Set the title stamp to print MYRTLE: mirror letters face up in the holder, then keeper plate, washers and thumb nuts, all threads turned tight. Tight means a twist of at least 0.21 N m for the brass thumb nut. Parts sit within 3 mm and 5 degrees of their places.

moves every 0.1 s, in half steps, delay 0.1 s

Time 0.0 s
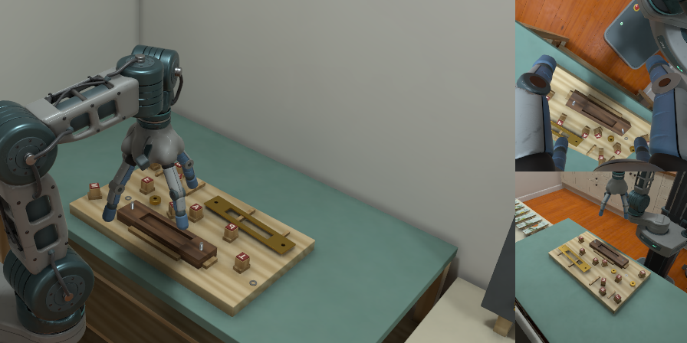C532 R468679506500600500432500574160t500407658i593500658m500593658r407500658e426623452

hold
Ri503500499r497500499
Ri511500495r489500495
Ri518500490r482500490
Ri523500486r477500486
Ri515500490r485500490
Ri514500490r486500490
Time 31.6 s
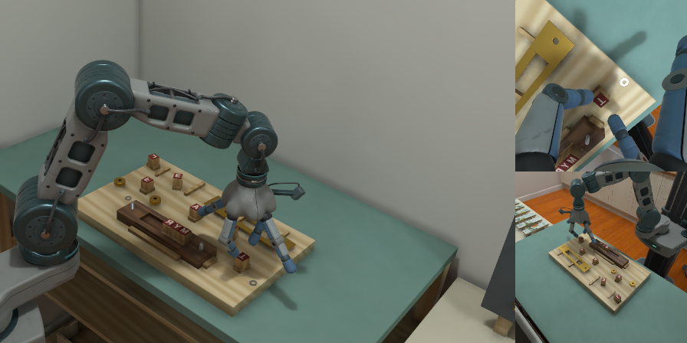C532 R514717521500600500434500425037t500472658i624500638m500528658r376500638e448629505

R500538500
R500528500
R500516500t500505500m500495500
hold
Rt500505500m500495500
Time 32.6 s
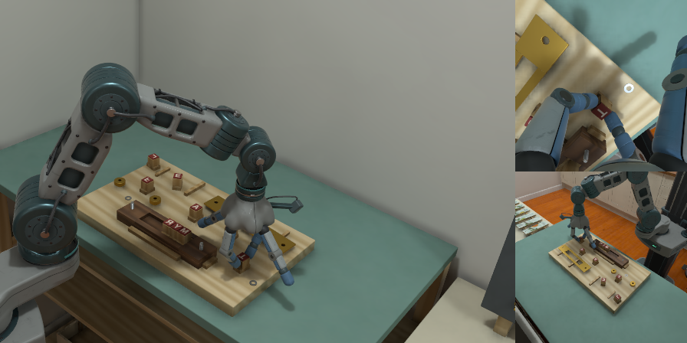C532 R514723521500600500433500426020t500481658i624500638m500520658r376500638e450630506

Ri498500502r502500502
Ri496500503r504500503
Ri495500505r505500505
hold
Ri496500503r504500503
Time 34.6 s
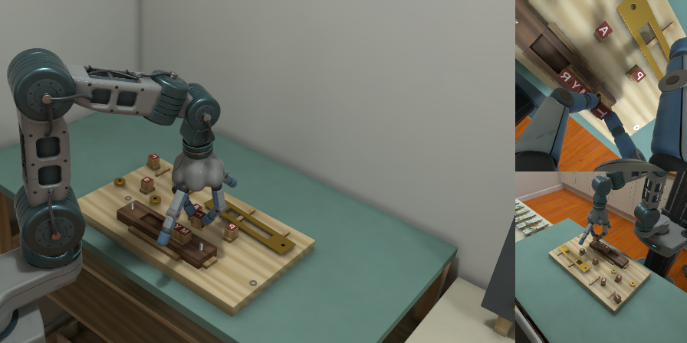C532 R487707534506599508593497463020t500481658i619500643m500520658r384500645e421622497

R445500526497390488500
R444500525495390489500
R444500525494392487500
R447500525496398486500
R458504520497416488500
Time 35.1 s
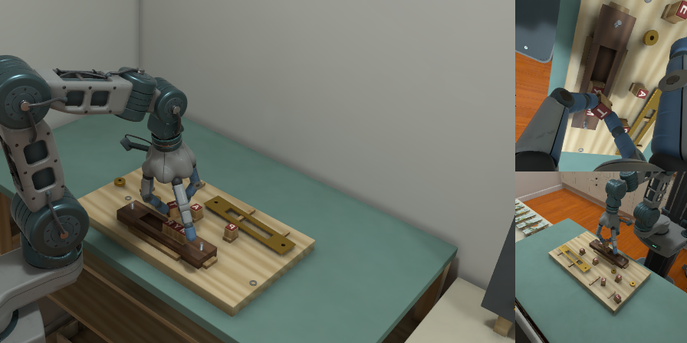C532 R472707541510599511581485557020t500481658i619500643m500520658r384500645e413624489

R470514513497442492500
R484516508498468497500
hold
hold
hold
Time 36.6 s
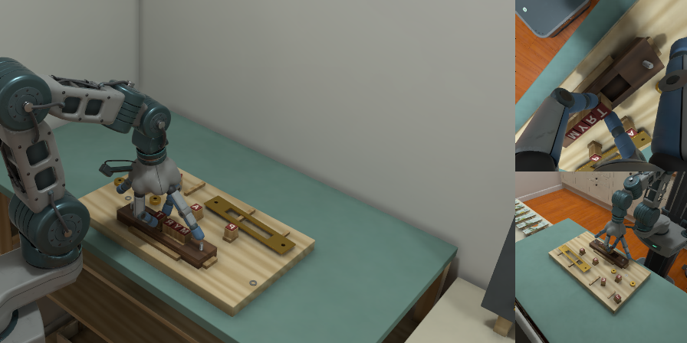C532 R467717543508599510560487579020t500481658i619500643m500520658r384500645e415623490

R506506506487500509500
R505506504488500508500
R507508503490500507500
R506506501492500505500
R504504499
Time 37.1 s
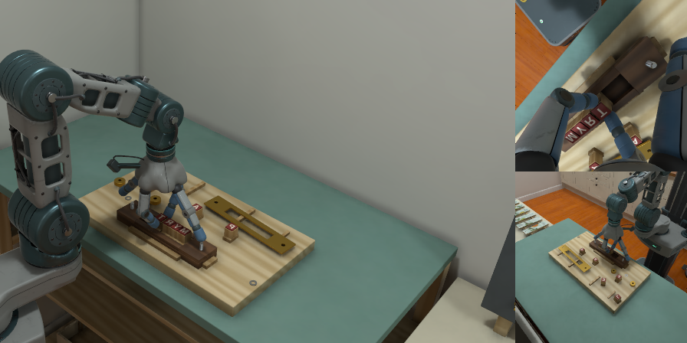C532 R469719544501600500560499580020t500481658i619500643m500520658r384500645e422622498

hold
hold
hold
Rt500502499m500498499
Rt500501500m500499500
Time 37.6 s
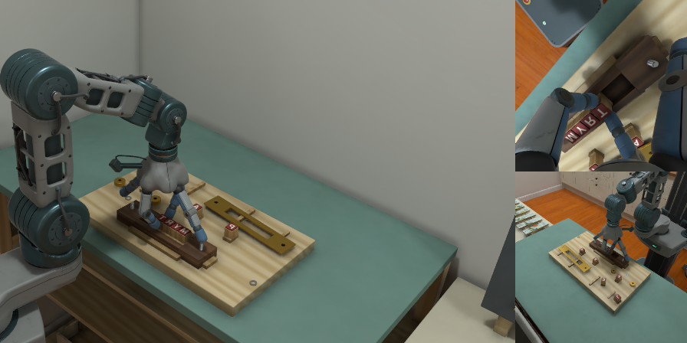C532 R469719544501600500560500580020t500481658i619500643m500520658r384500645e423622498

Rt500499500m500501500
Rt500496500m500503500
Rt500494500m500505500
Rt500494500i502500498m500505500r496500497
Rt500497500i504500497m500503500r494500495
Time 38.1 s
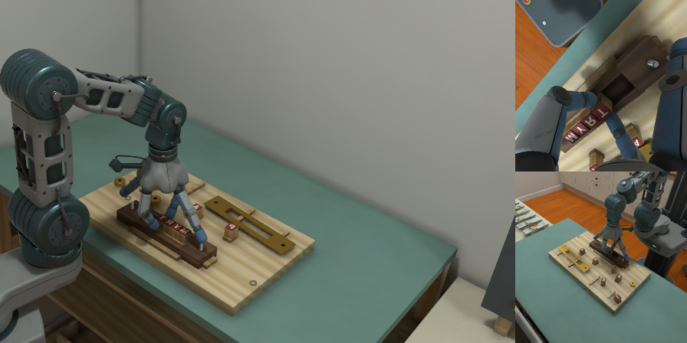C532 R469719544501600500560500580030t500475658i619500643m500525658r383500644e423622498

Ri504500496r494500495
R500498500r496500496
R500488500i502500498r497500497
R499474503500498500500t500498500m500502500
R495464515500490500500
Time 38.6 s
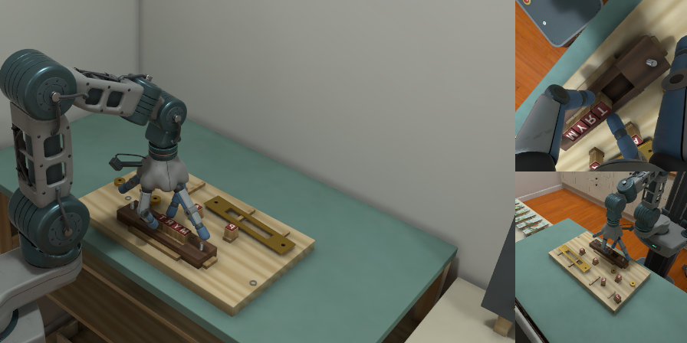C532 R469717544501600500560500580033t500474658i623500639m500526658r377500639e422622497

R493464533498480501500t500498500
R486476566498462501500
R480492597501446502500
R477502614501436502500
R475506619500432500500
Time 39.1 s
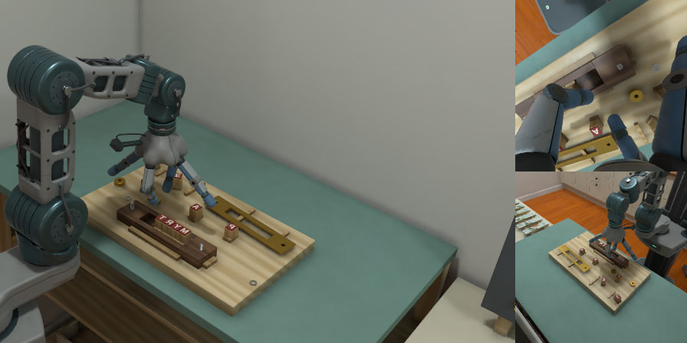C532 R465712563500600499526500597036t500472658i624500638m500528658r376500638e426623507

R475506622500430500500
R473506623503430501500
R475506622503430501500
R475506622503430501500
R475506619502434499500
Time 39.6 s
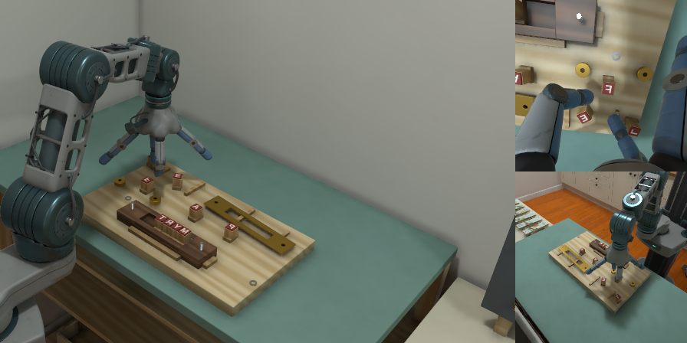C532 R458713595499600499462501593036t500472658i624500638m500528658r376500638e431631532

R478506608502440499500
R483504580503454501500
R489504553503470501500
R499500524503486498500
R500500507502496499500
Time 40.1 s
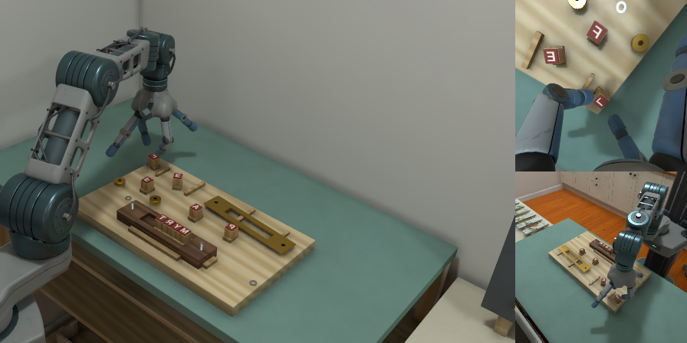C532 R455714614500600499432500573036t500472658i624500638m500528658r376500638e431641547

hold
hold
hold
R500514500
R502528499
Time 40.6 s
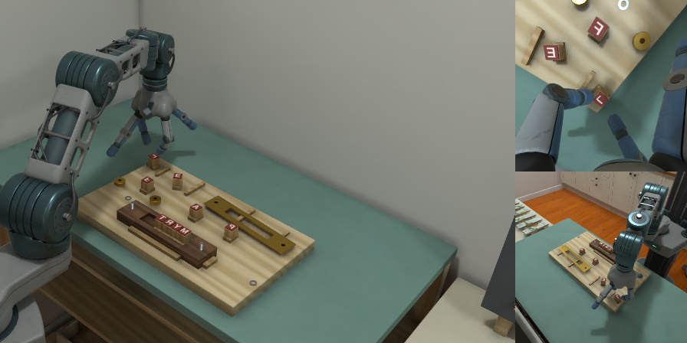C532 R455715614500600500432500573036t500472658i624500638m500528658r376500638e431641547

R502538499
R500538500502502499500
R500528500
R502516499t500505500m500494500
hold
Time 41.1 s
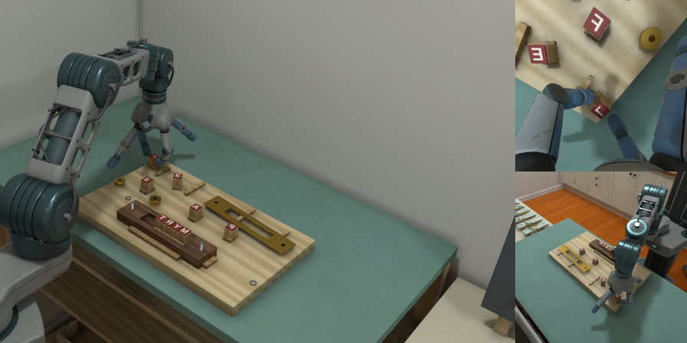C532 R455723614500600500432500574035t500473658i624500638m500527658r376500638e432642547

Rt500506500m500494500
Rt500506500m500494500
R500500500t500506500m500494500
Rt500506500m500494500
Rt500502499m500496498
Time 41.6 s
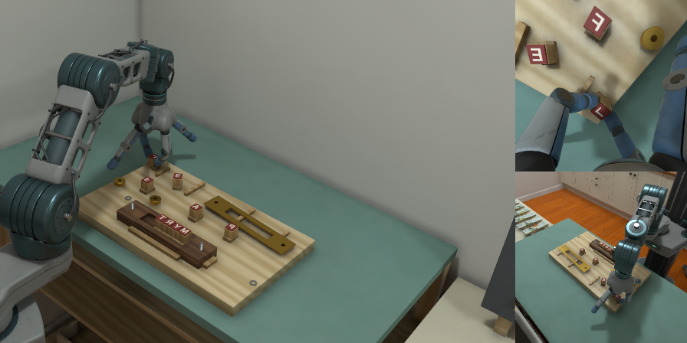C532 R455723614500600500432500574019t500481659i624500638m500520659r376500638e432642547

Rt500502498i498500502m500495497r503500503
Ri497500502r505500504
Ri497500503r506500505
Ri497500503m500496498
Ri495500504r503500503
Ri498500502
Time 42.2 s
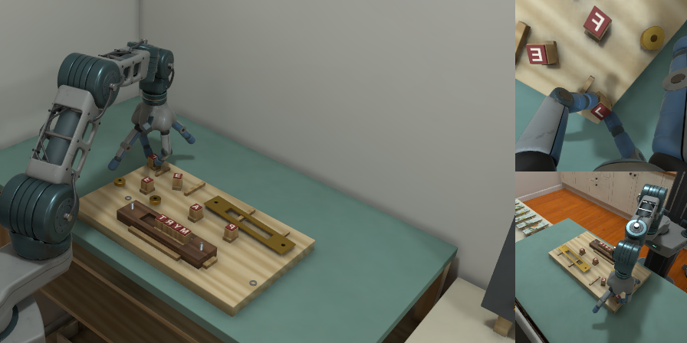C532 R455723614500600500432500574020t500480658i620500642m500519658r382500643e432642547

hold
R502492492500504500500i499500501r499500499
R502482477500514500500i500500499r497500498
R506462451503530498500
R511438421504546495500
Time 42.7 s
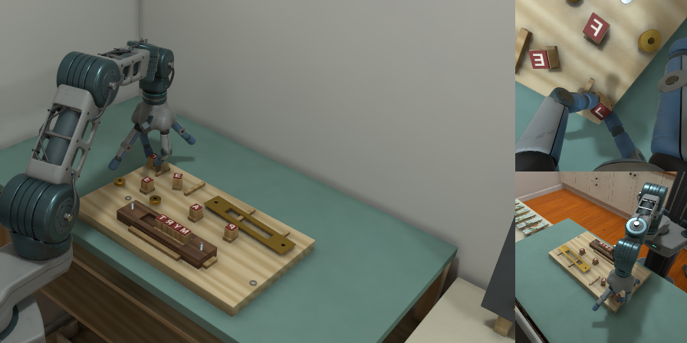C532 R455721611501600501438500578020t500481658i618500644m500519658r382500643e431638542

R512430399504560495500i498500502
R515440387505568497500i499500501
R515462385508570497500
R515482380508572497500i499500501
R515498380508572497500
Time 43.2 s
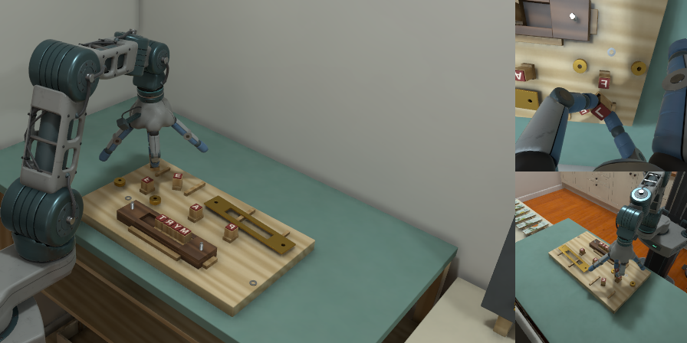C532 R459707584507600506490495599020t500481657i617500644m500519658r381500642e425624513

R516506382509572499500
R515508385509570499500
R514508390509566499500
R510508410507554500500
R507506438506538501500
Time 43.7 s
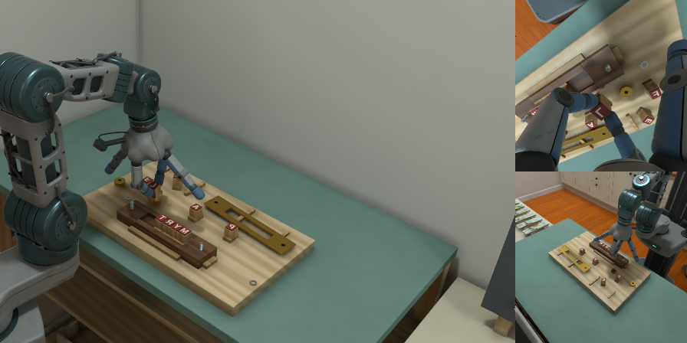C532 R463709554513599509551485585020t500481657i616500645m500519658r381500642e414624489

R504504466503520501500
R503502486500508500500
hold
hold
hold
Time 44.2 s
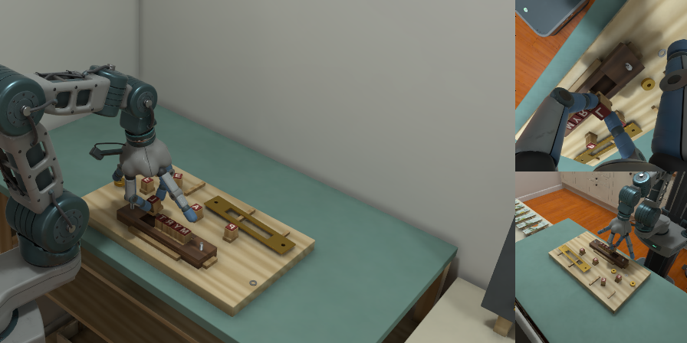C532 R463710547514598510562483577020t500481657i616500645m500519658r381500642e412624486

R500514500502496503500
R502530499503494505500
R503532498503496505500
R502526499
R500518500
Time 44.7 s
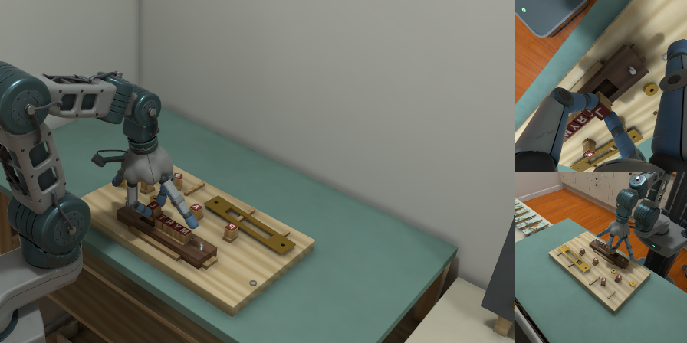C532 R464715547511599512560484578020t500481657i616500645m500519658r381500642e415624487

R498510501
R496504498
R497502495498500501500
R502502499493500504500
R505504504488500508500
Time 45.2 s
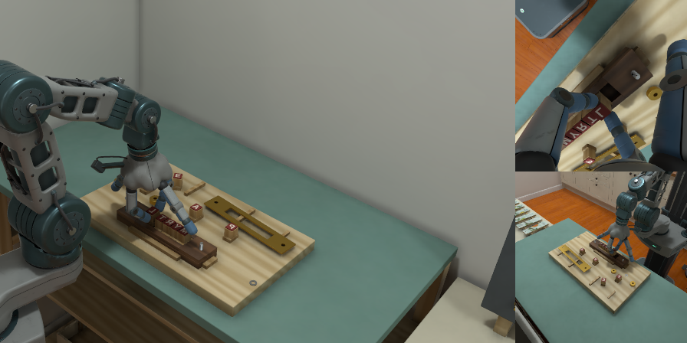C532 R463717547511599511560485578020t500481657i616500645m500519658r381500642e416623489

R503508505487500509500
R505508504488500510500
R506506501491500508500
R506506501492502505500
R503504501
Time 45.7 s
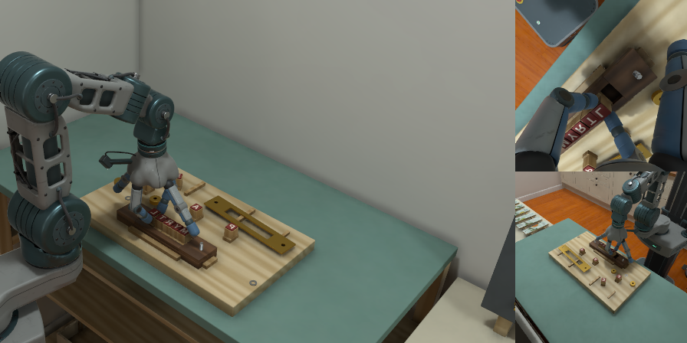C532 R464719547503600501561498579020t500481657i616500645m500519658r381500642e422622497

R503504501498500501500
R502500499
hold
hold
hold
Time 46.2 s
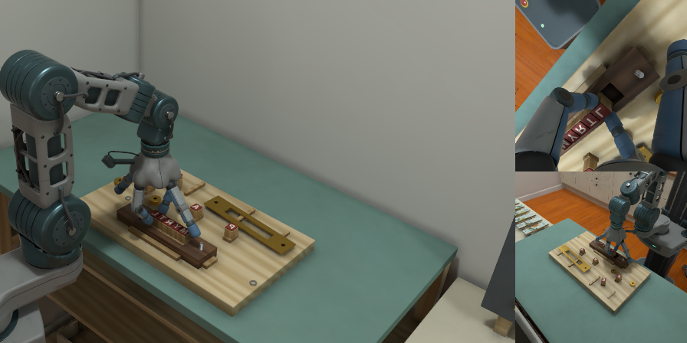C532 R465719547502600499561499579020t500481657i616500645m500519658r381500642e423622497

Rt500502500m500497499
Rt500501500m500499500
Rt500499500m500501500
Rt500497500m500503500
Rt500495499m500505499
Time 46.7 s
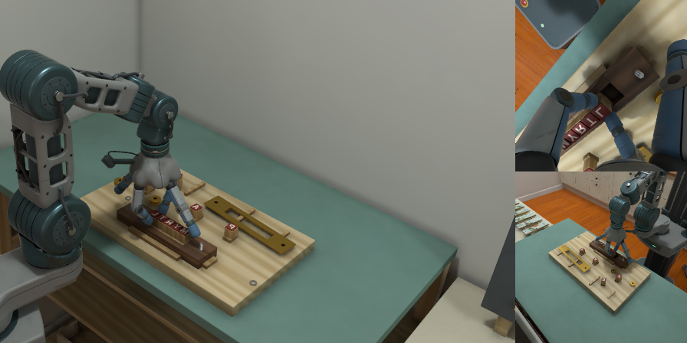C532 R465719547502600499561499579022t500480658i616500645m500520658r381500642e423622497

Rt500495499i504500497m500506499r498500498
Rt500497500i506500495m500504500r497500497
Ri506500495r496500497
R500498500i504500496r497500497
R501488502500504500500
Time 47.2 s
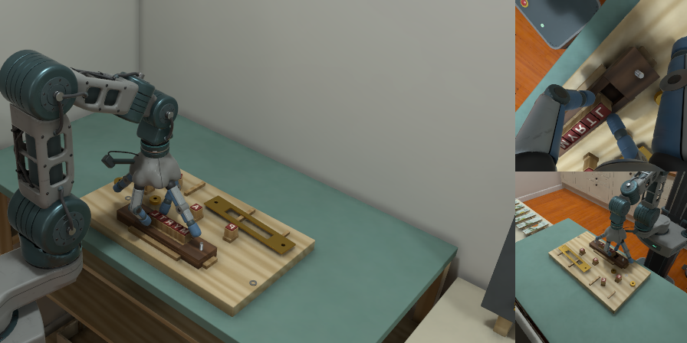C532 R465719547502600499561499579032t500474658i622500640m500526658r378500640e422622497

R502472506500512500500t500498500i502500498m500502500
R503448522500536500500r499500499
R506432542500562500500t500498500
R510442558501588502500
R512462569503606501500
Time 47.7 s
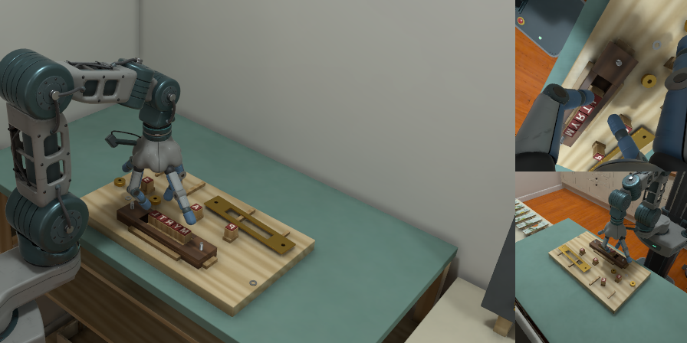C532 R466707553502600499584499555036t500472658i624500638m500528658r376500638e421622502

R512486573503614501500
R511502574502616499500
R512516573500616500500
R512522573503616501500
R513526575503616501500
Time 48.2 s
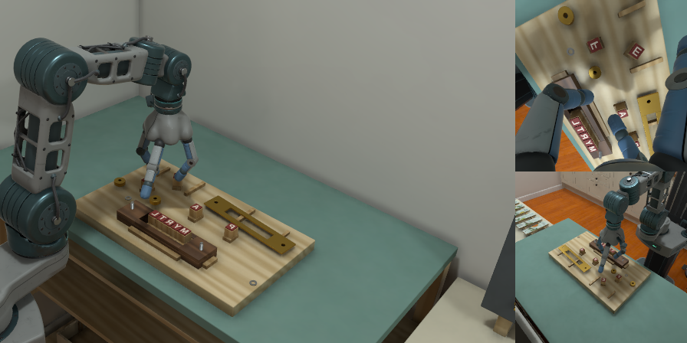C532 R469706573500600499589499455037t500472658i624500638m500528658r376500638e425626521

R511528574502614499500
R510528573502610499500
R510526566502602499500
R509518549502576499500
R506512532502550499500
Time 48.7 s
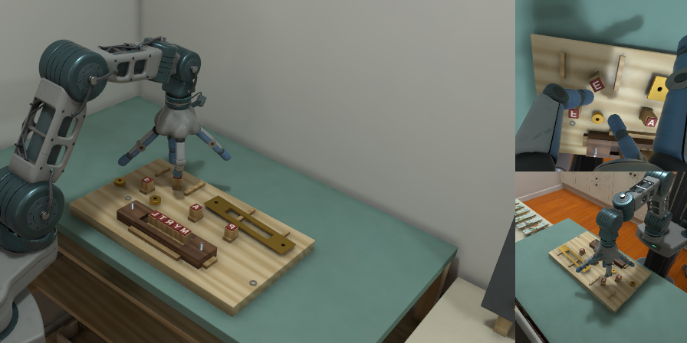C532 R472713591499600499511499401037t500472658i624500638m500528658r376500638e429633536

R503506515502524499500
hold
hold
hold
R500514500502500499500
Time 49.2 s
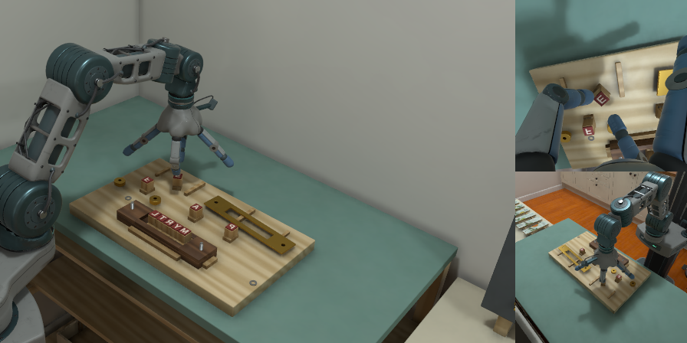C532 R472714594500600500495500400037t500472658i624500638m500528658r376500638e429634538

R500530500502502499500
R500538500500502500500
R502538499
R502528499
R500516500t500506500m500494500
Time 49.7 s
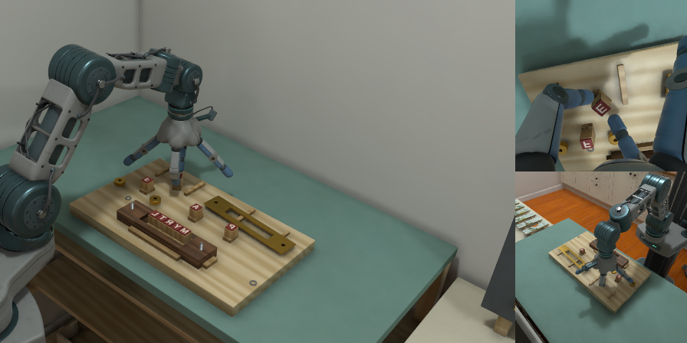C532 R473722594500600500494500400037t500472658i624500638m500528658r376500638e430636539

hold
Rt500506500m500494500
Rt500506500m500494500
Rt500506500m500494500
Rt500506500m500494500
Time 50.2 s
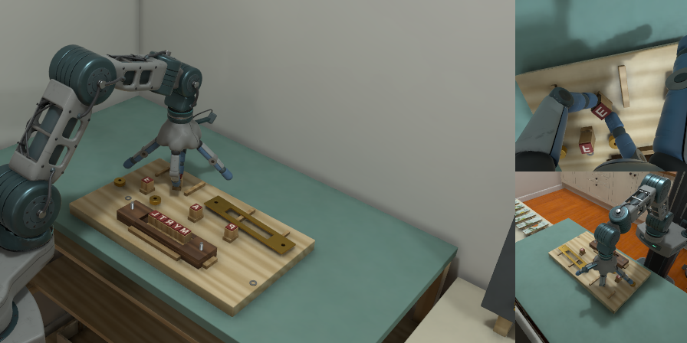C532 R472723594500600500494500400020t500481658i624500638m500520658r376500638e430636539

Rt500502499i499500501m500496498
Rt500502498i496500503m500496497r502500502
Ri495500505r503500503
Ri494500505
Rr503500502
hold
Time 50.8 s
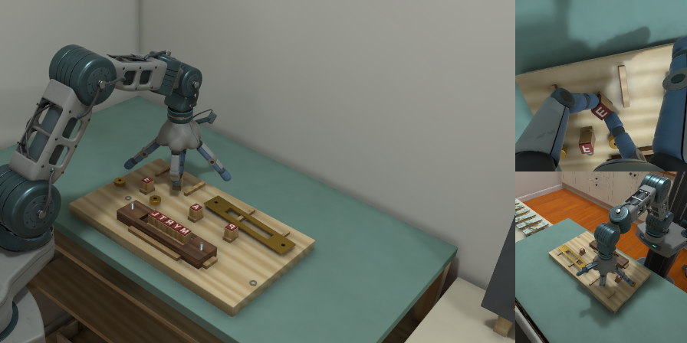C532 R472723594500600500494500400020t500481658i619500643m500520658r379500641e430636539

Ri498500501r502500502
Ri499500501r504500503
R500494500500498500500
R499480496500494500500
R496460486501478497500
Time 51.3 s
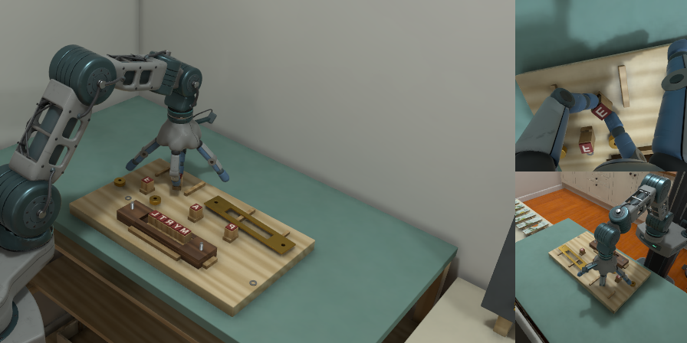C532 R472722594500600500496500400020t500481658i616500645m500520658r384500644e430635539

R490440471501452494500
R484438453500424493500
R479456439497402492500
R478478433495388492500
R477492432493384490500
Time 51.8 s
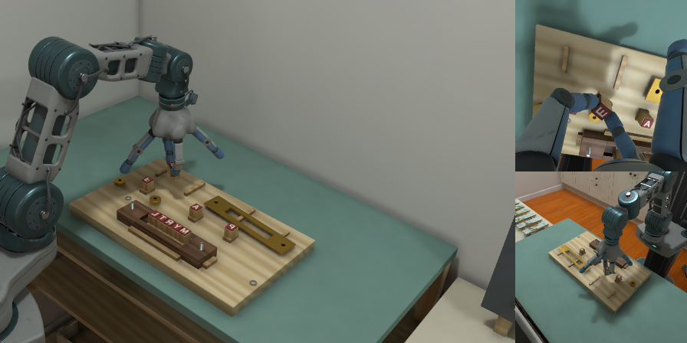C532 R469710583506600502555499416020t500481658i616500645m500520658r384500645e422626525

R477498432492386488500
R478500431491386489500
R477500432488386489500
R477500432485386488500
R478500433484388487500
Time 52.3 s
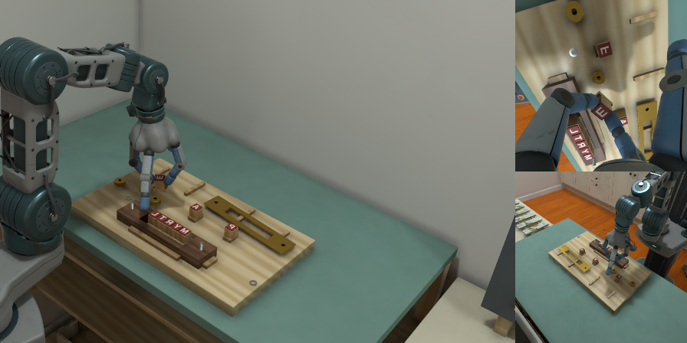C532 R463709565513599505599486507020t500481658i616500645m500520658r384500645e413622505

R479500435482392488500
R483500444483410489500
R487500463487438492500
R492500481492466496500
hold
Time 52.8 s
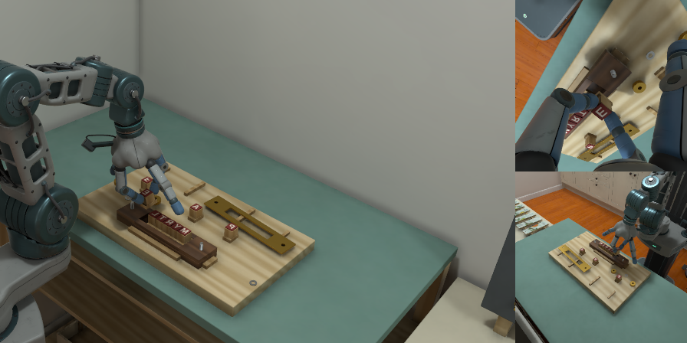C532 R458709551520598506563483576020t500481658i616500645m500520658r384500645e408624490

R499500498498498501500
hold
hold
R498514501499502498500
R498528501
